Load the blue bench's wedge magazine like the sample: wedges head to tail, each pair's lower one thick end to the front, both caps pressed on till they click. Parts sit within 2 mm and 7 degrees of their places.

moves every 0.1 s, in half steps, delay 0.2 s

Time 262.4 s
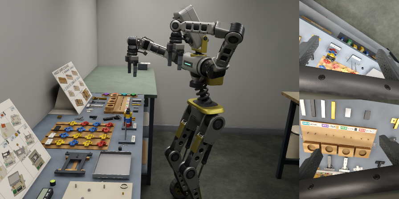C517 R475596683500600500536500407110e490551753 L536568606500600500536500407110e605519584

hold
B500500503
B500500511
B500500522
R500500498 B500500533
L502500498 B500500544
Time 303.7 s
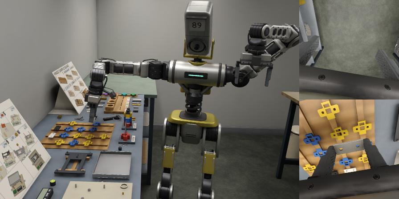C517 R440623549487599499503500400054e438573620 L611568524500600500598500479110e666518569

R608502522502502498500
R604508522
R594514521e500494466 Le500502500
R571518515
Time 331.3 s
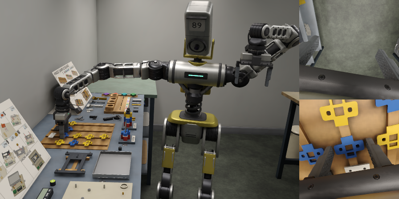C517 R400650558500600500501500400054e438578617 L611568524500600500598500479110e666519569

R500496500500500500490
R504480501500500500490
R510460499
R530438500
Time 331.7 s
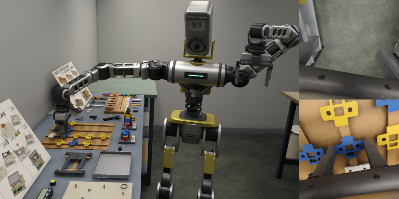C517 R400650558500600500501500400054e438578617 L610568524500600500598500479110e666519569

R552426501
R573430500
R587440499
R597452499
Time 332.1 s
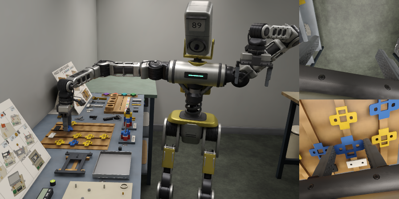C517 R406638558500600500501500400054e438575622 L610568524500600500598500479110e666519569

R601462499
R605470500
R607476500
R607482498
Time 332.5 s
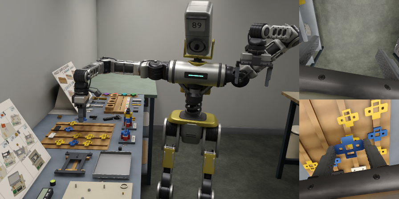C517 R426627557499600500501500400054e439572628 L611568524500600500598500479110e666519569

R609488498
R609494498
R609500500
R603506500
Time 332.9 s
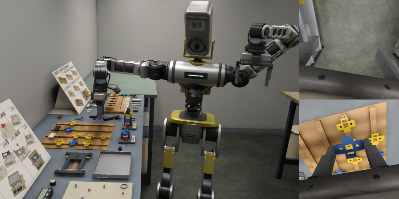C517 R449623557499600500501500400054e439572628 L611568524500600500598500479110e666519569

R593512498
R571516497
R546518500
R522512501
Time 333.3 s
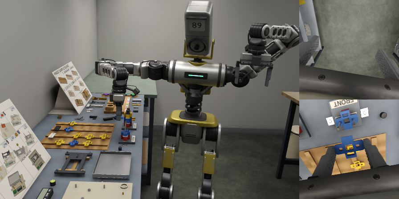C517 R471624557499600500501500400054e438574620 L611568524500600500598500479110e666519569

hold
hold
hold
R498506498
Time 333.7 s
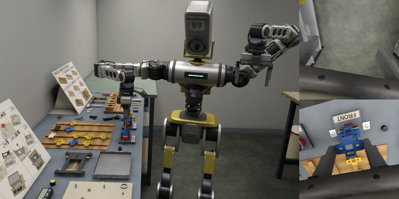C517 R477626556500600500501500400054e438576617 L611568524500600500598500479110e666519569

R498510498
R500514500
R500516500
R500520500
R500528500
